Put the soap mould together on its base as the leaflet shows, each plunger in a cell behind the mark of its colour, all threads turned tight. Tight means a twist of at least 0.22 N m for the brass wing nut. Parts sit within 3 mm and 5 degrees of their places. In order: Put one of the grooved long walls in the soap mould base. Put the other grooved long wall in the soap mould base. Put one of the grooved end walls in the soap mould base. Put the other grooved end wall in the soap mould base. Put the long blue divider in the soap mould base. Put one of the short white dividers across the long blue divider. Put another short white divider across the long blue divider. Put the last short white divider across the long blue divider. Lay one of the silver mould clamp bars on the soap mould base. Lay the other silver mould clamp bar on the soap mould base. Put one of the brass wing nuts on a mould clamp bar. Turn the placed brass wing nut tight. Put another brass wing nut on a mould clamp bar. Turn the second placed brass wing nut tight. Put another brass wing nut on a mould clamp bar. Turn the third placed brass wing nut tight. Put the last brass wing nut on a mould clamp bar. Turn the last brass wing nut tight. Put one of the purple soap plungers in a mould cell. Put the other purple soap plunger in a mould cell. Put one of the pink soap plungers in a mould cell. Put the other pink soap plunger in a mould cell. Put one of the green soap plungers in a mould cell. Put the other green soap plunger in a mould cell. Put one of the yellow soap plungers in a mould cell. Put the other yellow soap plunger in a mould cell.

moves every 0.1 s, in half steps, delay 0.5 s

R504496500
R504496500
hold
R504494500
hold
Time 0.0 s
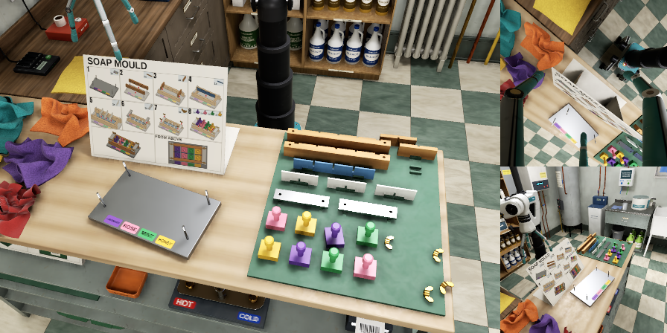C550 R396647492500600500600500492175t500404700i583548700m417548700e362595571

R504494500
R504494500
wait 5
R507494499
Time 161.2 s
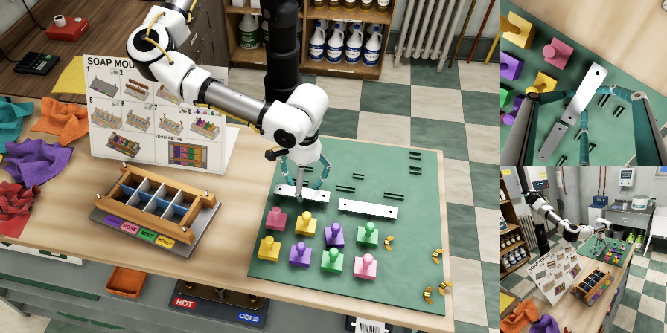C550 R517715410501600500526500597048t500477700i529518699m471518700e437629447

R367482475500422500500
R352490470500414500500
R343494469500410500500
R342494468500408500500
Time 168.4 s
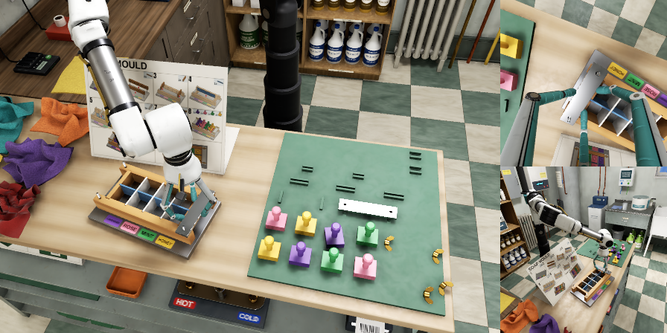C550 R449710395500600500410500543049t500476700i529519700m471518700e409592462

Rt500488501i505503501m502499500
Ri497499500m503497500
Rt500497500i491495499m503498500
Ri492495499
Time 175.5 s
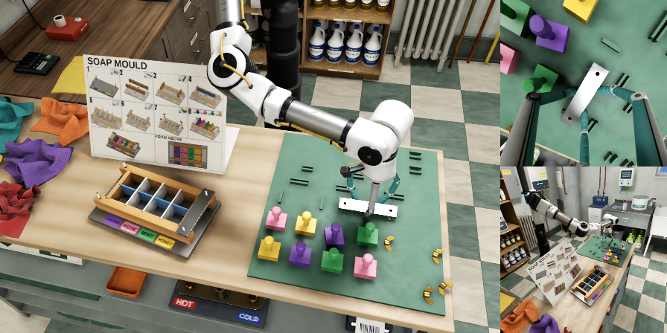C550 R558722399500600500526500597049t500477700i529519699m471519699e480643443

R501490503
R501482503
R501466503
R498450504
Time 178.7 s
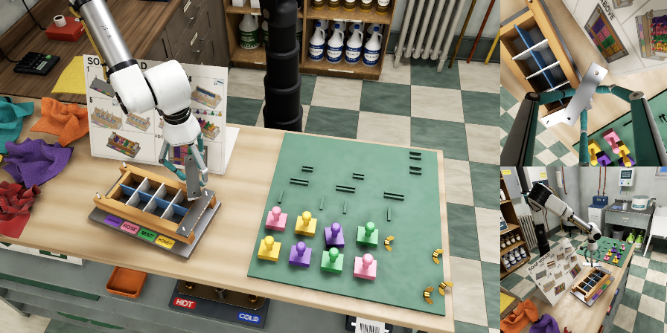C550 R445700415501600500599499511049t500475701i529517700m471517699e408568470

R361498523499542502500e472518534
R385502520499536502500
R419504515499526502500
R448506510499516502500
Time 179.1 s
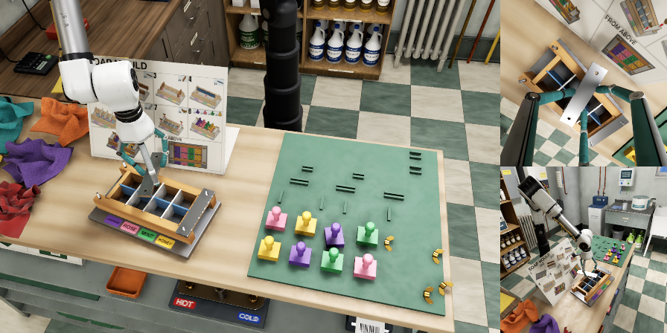C550 R419700419500600500599500484049t500475701i529517700m471517699e405561478

R475506507499508502500
R489506504
R499506502
hold
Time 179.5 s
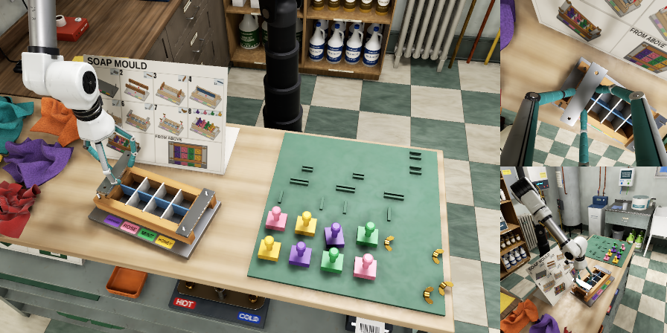C550 R397700422500600500592500462049t500475701i529517700m471517699e401561484

hold
hold
hold
hold
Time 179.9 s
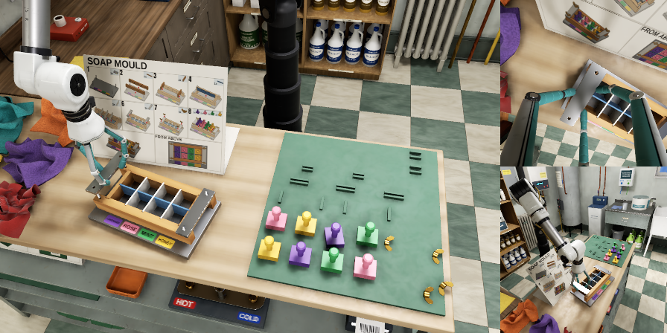C550 R392702423500600500590500457049t500475701i529517700m471517699e400562485

hold
hold
R504498502
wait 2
R504498502501502498500
R504500502503502497500
R504502502505502498500
R502506501
R502508501
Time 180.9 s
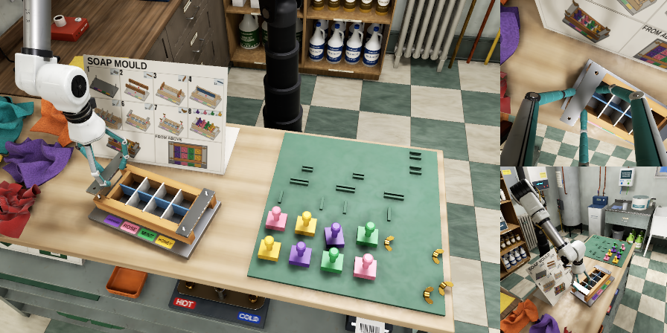C550 R392703422500600500590500457049t500475701i529517700m471517699e400563485

R501510503
R501510503
R501510503
R502510501
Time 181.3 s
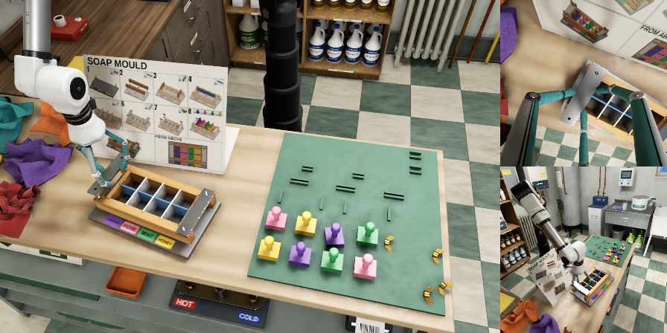C550 R392703422501600501590500456049t500475701i529517700m471517699e400564484

R504510502
R504510502
R501510503
R501512503
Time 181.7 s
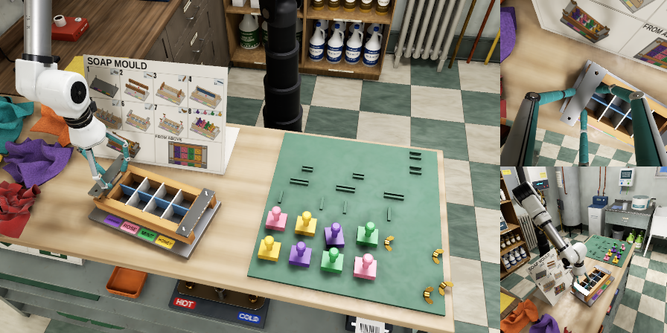C550 R392705423501600502590500456049t500475701i529517700m471517699e400565483

R501512503
R504512502
R504512502
R501510503
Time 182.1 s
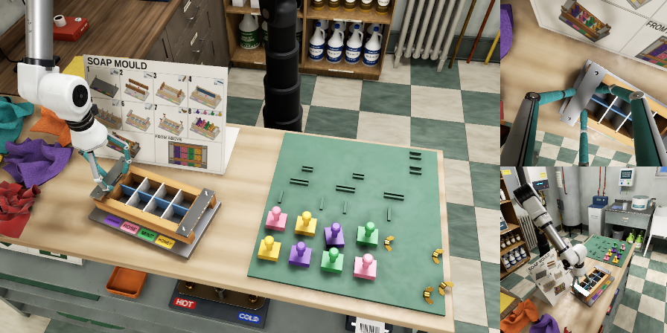C550 R392708422501600502590500456049t500475701i529517700m471517699e400567482

R501508503
R503496503t500507498i499500499m501492499
Rt500511497
Rt500514497
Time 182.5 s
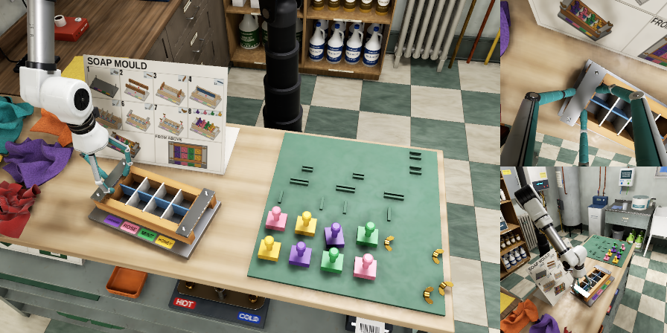C550 R392710422501600502590500456049t500475701i529517700m471517699e400568481

Rt500515496i500498499
Ri500496500
Ri500494500
hold
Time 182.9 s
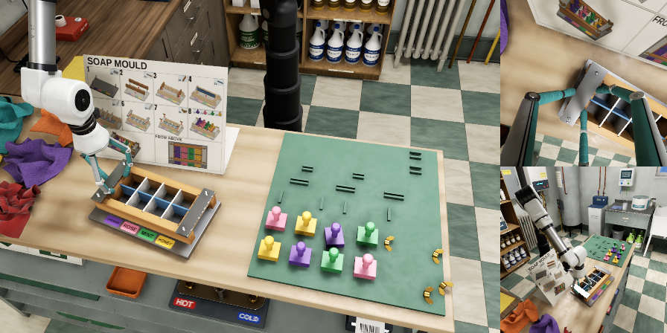C550 R392710422501600502590500456049t500475701i529518699m471517699e400569481

R501496503
hold
R498498504500500500500
R498500504
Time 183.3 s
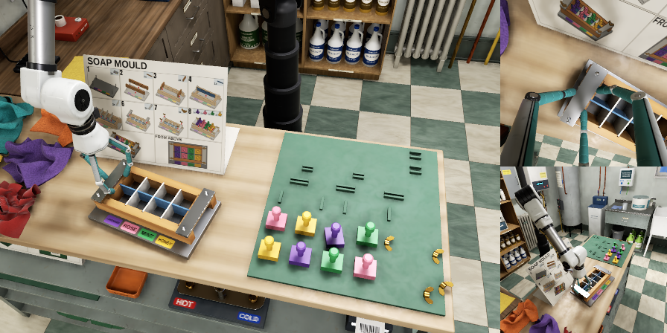C550 R392710423501600502590500456049t500476700i529518699m471518699e400569481

R501502503t500505499i500498500
R501504503t500509499i500496500
R502496501t500511498i499494500
R501496503t500513497i499492500
Rt500515496i499491500
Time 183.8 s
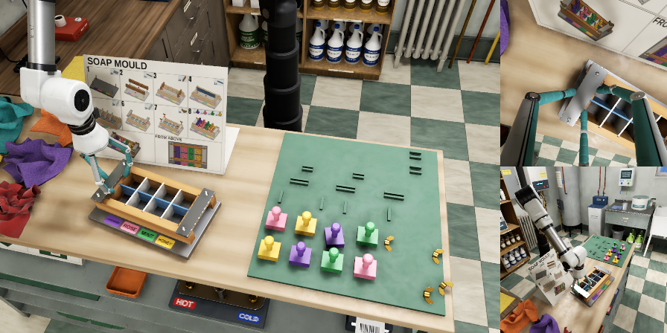C550 R392710423501600502590500456049t500476700i529519699m471518699e400569481

Ri499489499
hold
hold
R501498503
R500498504500498500500
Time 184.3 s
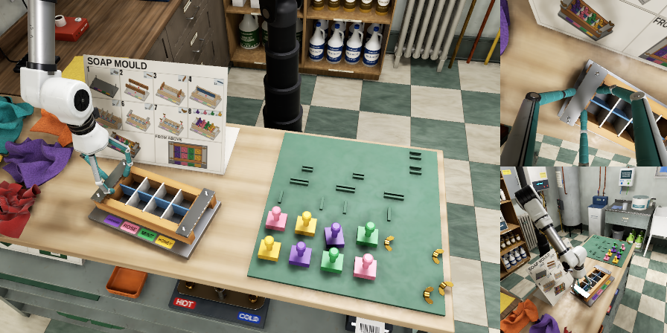C550 R392710423501600502590500456049t500476701i529518700m471518699e400569481

R498498504
hold
R498498504
hold
hold
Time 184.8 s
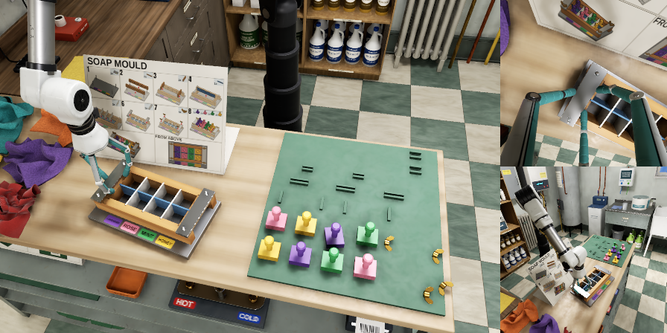C550 R392710423501600502590500456049t500476701i529517700m471518699e400569481

hold
R498500504
R498502504
R498506504t500505498i499498499
Rt500509497i499497498
R502498501500500500500t500513496i499495498
R501496503t500514496i498493499m501493500
Ri498491500
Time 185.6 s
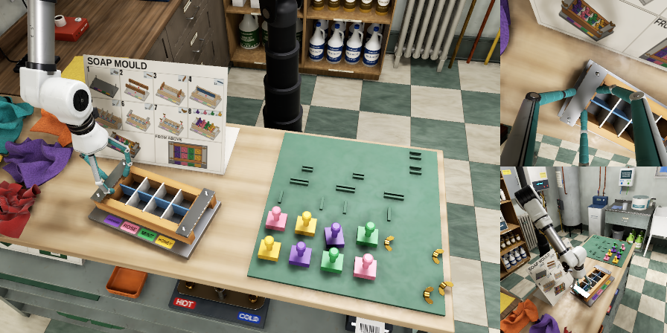C550 R392710423501600502590500457049t500476701i529518700m471518699e400569481

Ri498489500
hold
hold
R501498503t500499500i502501500m499498500
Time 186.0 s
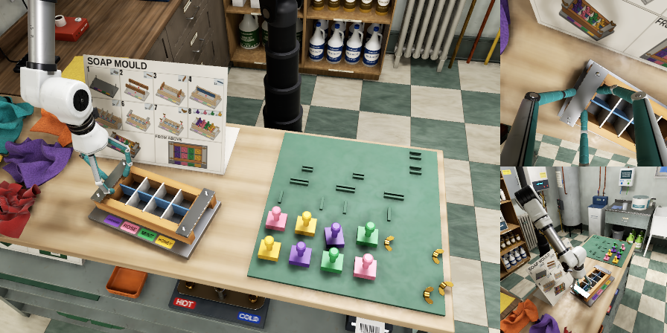C550 R391711423501600501590499457049t500476700i529519699m471518699e400569481

R500498504502500501500t500490500i512507501m488507501
Ri513507501m487507501
Rt500490500i513507500m487507501
R502500501t500490500m487507500
Rt500490500i501501499m487506500
